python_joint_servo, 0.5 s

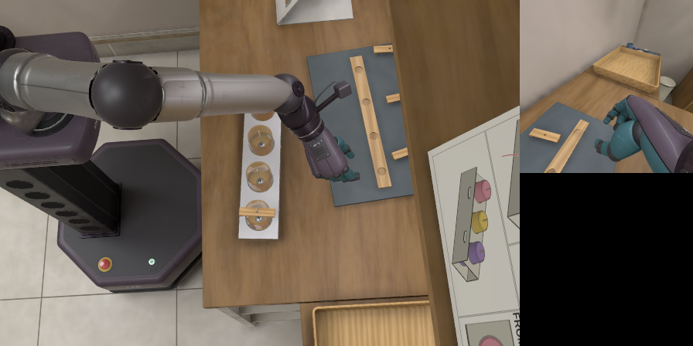R joints 28 60 35 90 72 -50 -18, 683 -125 897, 49 9 -87, 17 -99 0, 18, tips 15 24 125, 15 70 125, 6 43 74, -10 41 66, -21 39 59. Torso joints 726. Base. Camera 557 -516 2010, -6 33 -94, 100 -5 -8
arm.servo_j([0.494, 1.040, 0.614, 1.577, 1.251, -0.875, -0.311])
arm.gripper.move(0.018)
arm.move_thumb(0.015, 0.024, 0.125)
arm.move_index(0.015, 0.070, 0.125)
arm.move_middle(0.006, 0.043, 0.074)
arm.move_ring(-0.010, 0.041, 0.066)
arm.move_little(-0.021, 0.039, 0.059)
torso.move(0.726)
base.move(0.000, 0.000, 0.000)

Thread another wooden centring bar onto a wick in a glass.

arm.servo_j([0.337, 1.285, 0.619, 1.135, 1.310, -0.809, -0.565])
arm.gripper.move(0.017)
